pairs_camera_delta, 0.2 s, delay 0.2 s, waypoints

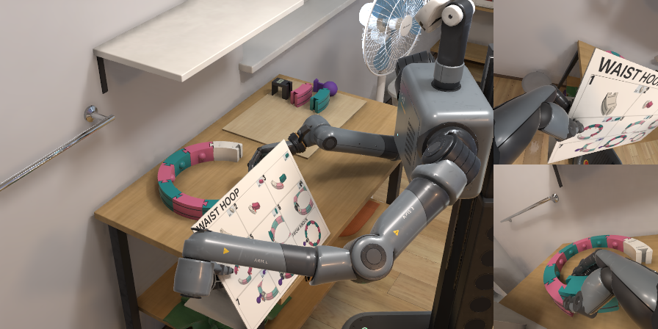R 40 37 1932, -37 90 -25, -89 -26 38, 32, tips 18 20 124, 25 68 125, 6 67 125, -15 75 121. L -50 243 1513, 68 9 73, 73 -18 -66, 0, tips 17 -39 124, 24 -52 125, 6 -53 124, -13 -54 121. Camera 1205, -2 -82 -57

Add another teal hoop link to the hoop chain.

R: position x=+1 y=+8 z=+6 rotation rx=-0.1 ry=+0.2 rz=-0.1 grip=-14 thumb thumb_x=+3 thumb_y=+34 thumb_z=-11 index index_x=-1 index_y=-20 index_z=-7 middle middle_x=+0 middle_y=-15 middle_z=-6 ring ring_x=+0 ring_y=+0 ring_z=+0 | L: position x=+0 y=-1 z=+0 rotation rx=-0.1 ry=+0.0 rz=-0.1 thumb thumb_x=+7 thumb_y=-31 thumb_z=-15 index index_x=-2 index_y=+20 index_z=-9 middle middle_x=+0 middle_y=+8 middle_z=-4 ring ring_x=+0 ring_y=+3 ring_z=-1
